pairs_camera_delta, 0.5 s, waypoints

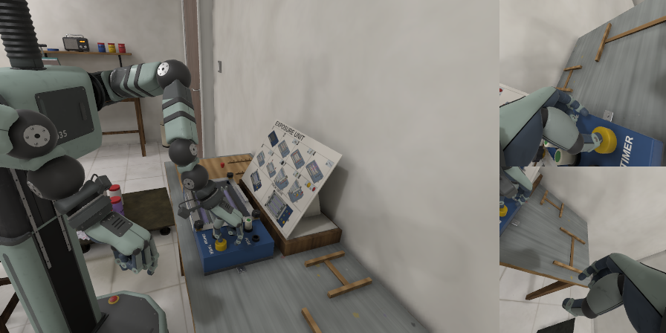R -202 181 461, -3 91 42, 98 11 -15, 23, tips 13 15 105, 13 64 106, 6 37 63, -8 34 55. L -55 204 705, -4 91 41, -98 -11 15, 21, tips 12 -14 104, 14 -58 105, 5 -36 61, -8 -34 54. Base. Camera 1376, 4 -91 -42

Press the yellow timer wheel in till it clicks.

R: position x=+2 y=+1 z=+0 rotation rx=-0.1 ry=-0.1 rz=+0.1 grip=+1 thumb thumb_x=+0 thumb_y=+0 thumb_z=+0 index index_x=+0 index_y=+0 index_z=+0 middle middle_x=+0 middle_y=+0 middle_z=+0 ring ring_x=+0 ring_y=+0 ring_z=-1 | L: position x=-1 y=+7 z=+5 rotation rx=+0.3 ry=+0.3 rz=-0.6 grip=-2 thumb thumb_x=+1 thumb_y=-4 thumb_z=+1 index index_x=-1 index_y=-3 index_z=+0 ring ring_x=+0 ring_y=+0 ring_z=+2 | base forward=+0 left=+0 turn_left=+0.0
